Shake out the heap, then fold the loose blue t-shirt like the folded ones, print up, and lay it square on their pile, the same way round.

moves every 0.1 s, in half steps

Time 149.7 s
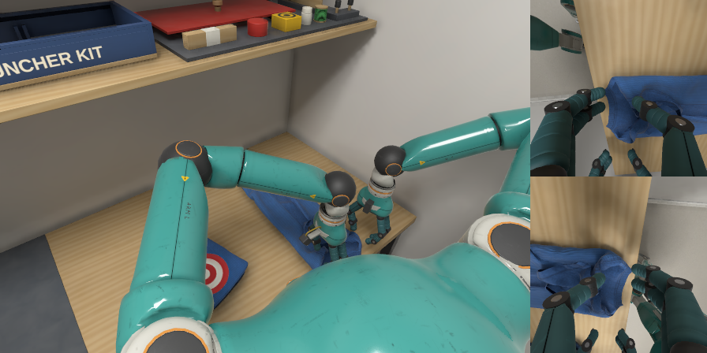C540 R572663393494600496572501431036t500473645i512526646m488525646e639569380 L544663372505600505450498586036t500527645i512474647m488474646e468585360

R500508500 L502510498
R502518500 L505520495
R502530500 L507530491
R500538498 L507538491
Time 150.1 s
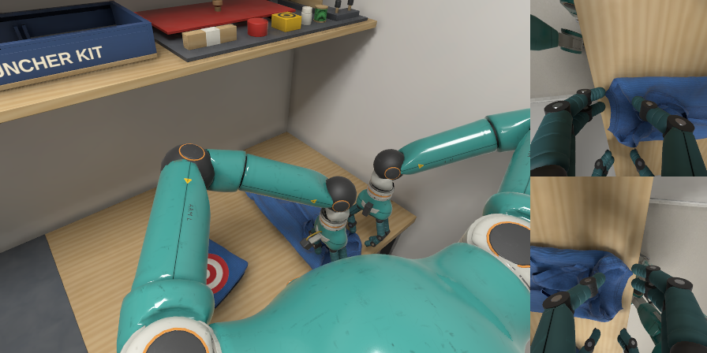C540 R572667393494600496572501431036t500473645i512526646m488525646e638570381 L545667371505600505450498587036t500527645i512474647m488474646e469587360

R500544498 L505544495
R500542500 L502542498
R500534500 L500536498
R500524500 L500526500
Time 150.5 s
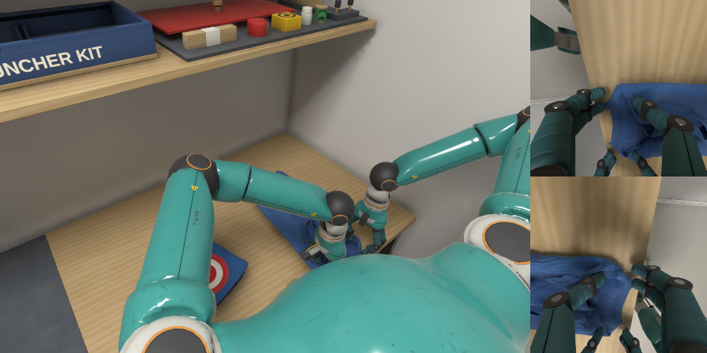C540 R572675392495600496572501431036t500473645i512526646m488525646e635574384 L545675370505600505450499586036t500527645i512474647m488474646e471593360

R500512500
L500504500
Rt500499501
hold
Rt500502501i500496500m500496500 Lt500496500i500504500m500504500
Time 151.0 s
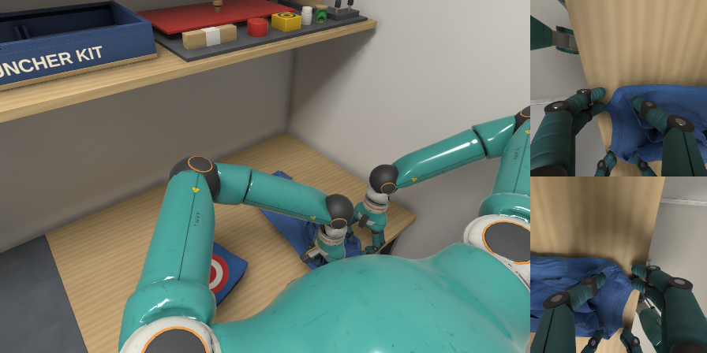C540 R572676393494600497572502431035t500474645i512526646m488525646e635575384 L545677370505600505450498586036t500527645i512474647m488474646e471594360

R500506500t500504500i500495500 L500504500i500505500m500505500
Rm500495500 L498504502t500496500i500505500
R500506500t500504500i500495500m500495500 Lt500496500i500505500m500505500
Ri500495500 L498504502t500496500i500505500m500505500
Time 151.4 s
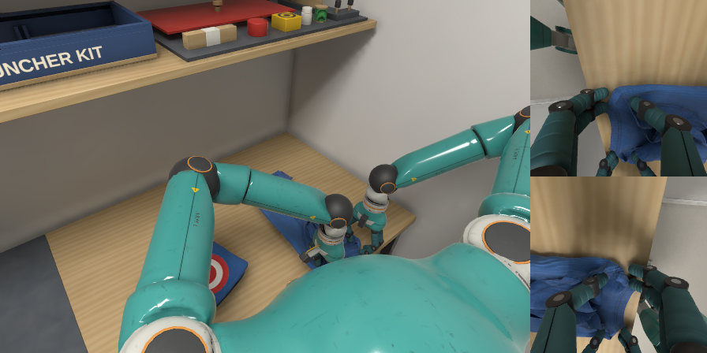C540 R572676393494600497572502431027t500477645i512521646m488521646e635575385 L545677370505600505450498586027t500523645i512479646m488479646e471594360

R500506500t500503501m500495500 Lt500496500i500505500
Rt500503501i500495500m500495500 Lt500496500i500505500m500505500
R502506500t500503501i500496500m500495500 L500504500i500505500m500505500
R502506500t500504500i500496500m500495500 L498504502t500496501i500505500
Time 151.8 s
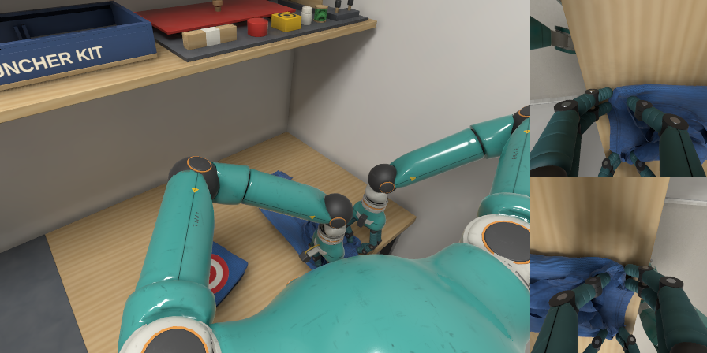C540 R571676393494600497572502431018t500480645i512516646m488515647e635575385 L545677371505600505450498586018t500520645i512485647m488484646e471594360

R502506500t500504500i500495500m500495500 Li500505500m500505500
R502506500t500504500m500495500 Lt500496500i500505500m500505500
R502506500t500504500i500495500m500495500 L500506500t500495500i500505500m500505500
R502506500t500501500i500495500m500495500 L500506502t500495500i500505500m500505500
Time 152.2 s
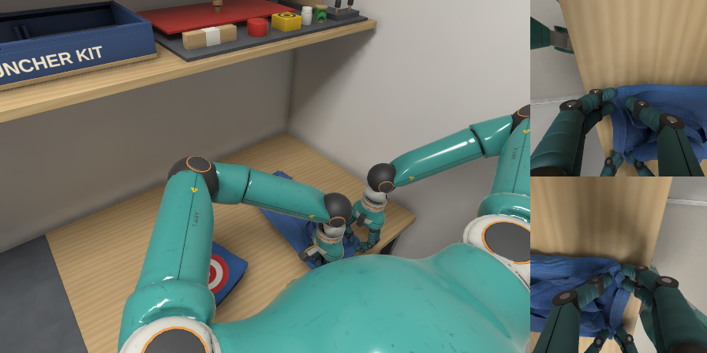C540 R571676394494600497572502431010t500484645i512511647m488510647e634575385 L545677371505600506450498586010t500516645i512489647m488489647e471594360

Rt500498501i500495500m500494500 Lt500501500i500506500m500505500
R502506500i500495500m500494500 L498506500t500502500i500506499m500506499
R500506500i500494500m500494500 L498506502i500507499m500506500
Ri500494499m500493499 Li500507499m500505500
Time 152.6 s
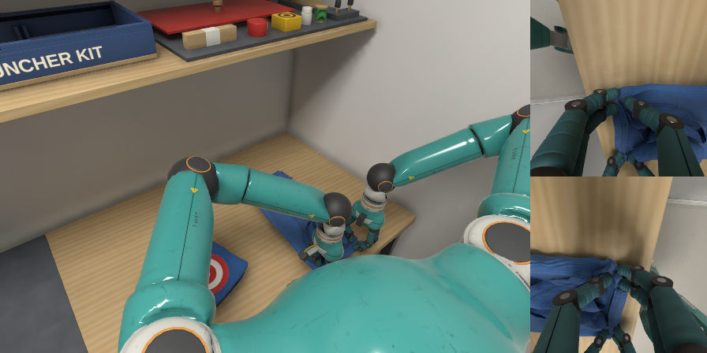C540 R571676394494600497572502431005t500483645i512506647m488506648e634575385 L545677371505600505450498587005t500516645i512494647m488494647e471594360

R500506502i500494500 Lm500505500
Rt500511496i500491496m500489495 Lt500495498i500506497m500505497
Rt500522490i500483491m500482490 Lt500482492i500514492m500513492
Rt500531483i500477485m500476485 Lt500472485i500522486m500521487
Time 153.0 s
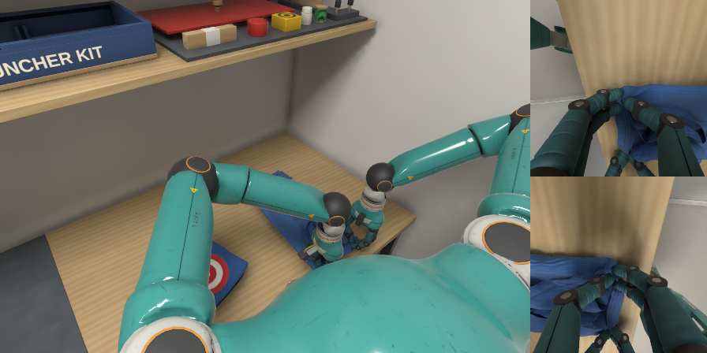C540 R570676394494600497572502431000t500486644i512501646m488500646e633575386 L544677372505600505450498587000t500514644i512498646m488499645e470594360

Lt500472484i500523486m500521487
Rt500528484 Li500522487
hold
R502500498 L498496500
R505488495 L500484498500498500500
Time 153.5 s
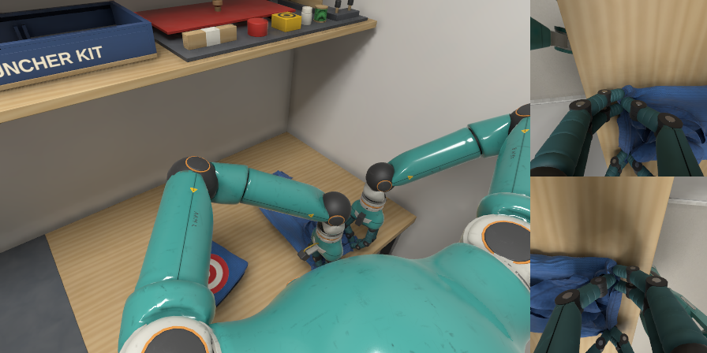C540 R570676394494600496572501431000t500488644i512500646m488499646e634575386 L544676372505600505450498586000t500512643i512500645m488500645e470594360

R505472495500502500500e510482487 L503470496
R505456495 L503456494502498502500
R507448493502504502500 L503446494502496502500
R507446493 L503444494502496502500
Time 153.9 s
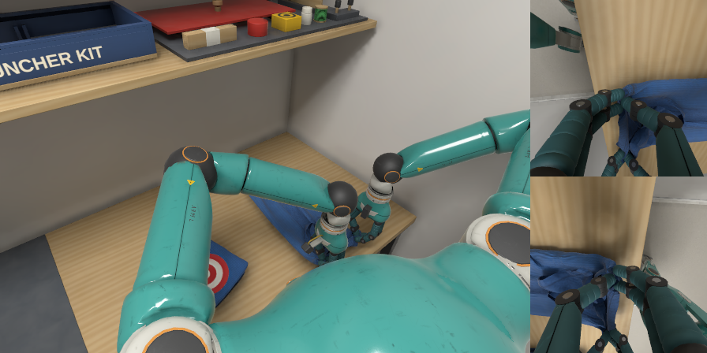C540 R572666393493600497570503429000t500488644i512500646m488499645e638571381 L545666371504600506448497585000t500512643i512500645m488500645e470588360

R505446495502504500500 L503444494502496500500
R503446496502504500500 L503444496
R503446496500506502500 L503444496500496500500
R503446496498506502500 L503446496
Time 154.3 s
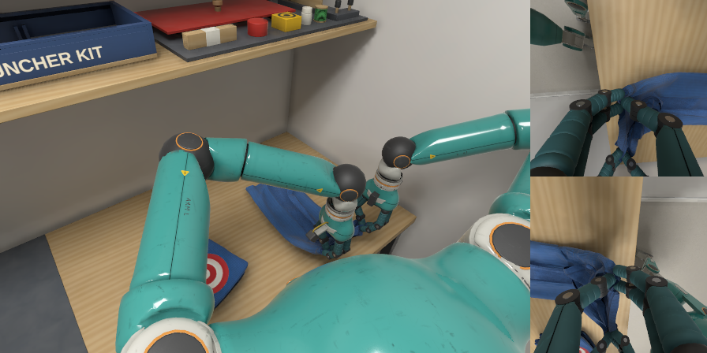C540 R572654392492600498568504427000t500488644i512500646m488499645e643568375 L545654370504600507445496584000t500512643i512500645m488500645e470581359

R503446496498506500500 L503446496500498500500
R503446496498506500500 L502446498500496498500
R502446498498506500500 L500444500
R502444498498508500500 L500444498500496498500
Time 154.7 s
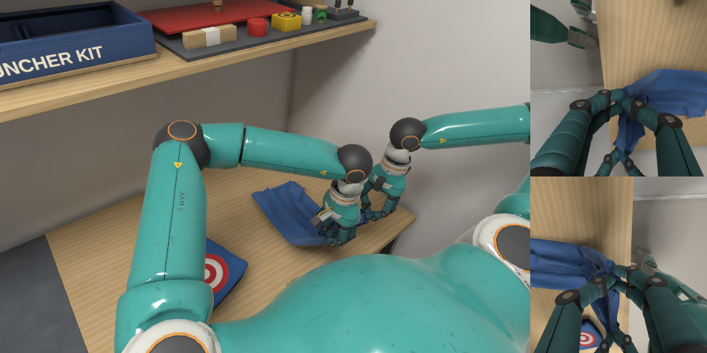C540 R573642391492600498564504424000t500488644i512500646m488499645e646565371 L546642370505600508444496583000t500512643i512500645m488500645e469574358

R500450500 L502452498
R500464500500504502500 L500464498500498500500
R500478500 L500476500
R500490500500502500500
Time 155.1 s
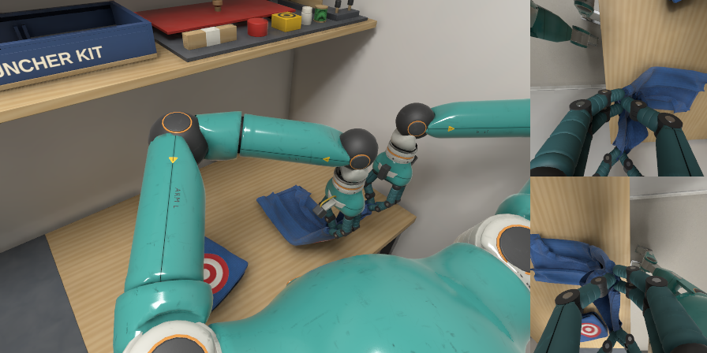C540 R573635391491600498562504422000t500488644i512500646m488499645e648564368 L546635369505600508442496582000t500512643i512500645m488500645e468569357

hold
hold
hold
hold
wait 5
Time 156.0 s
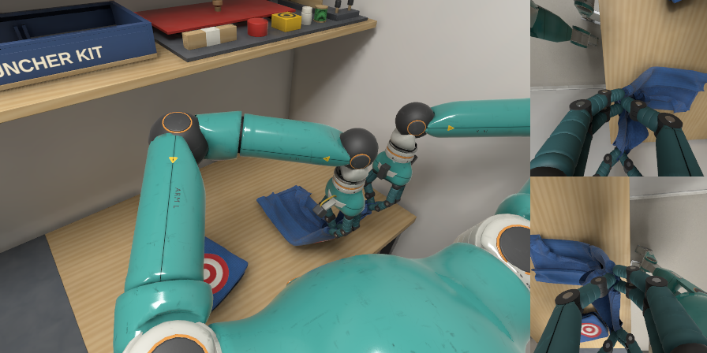C540 R573635391491600498562504422000t500488644i512500646m488499645e648564368 L546635369505600508442496582000t500512643i512500645m488500645e468569357

R500476500 L500476500
R502448500 L500448498
R502428498502500500500 L502426498502500500500
R502422498 L503422496502500502500
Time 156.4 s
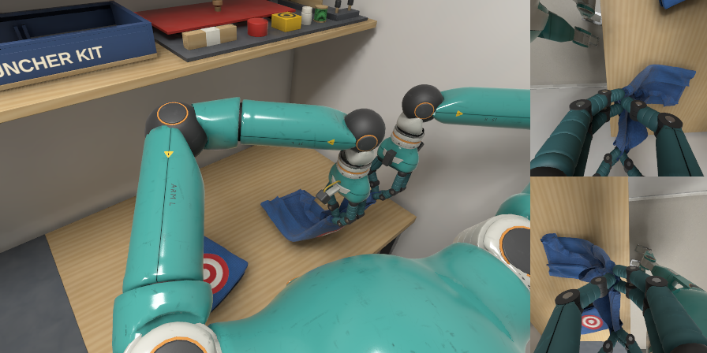C540 R573623391490600499562505422000t500488644i512500646m488499645e648563367 L546623369504600509443495582000t500512643i512500645m488500645e468564355

R502430500502500502500 L502430498502500502500
R502446500502500502500 L502446500502500502500
R502464500 L502464500
R500482502e499490496 L500482502502500500500
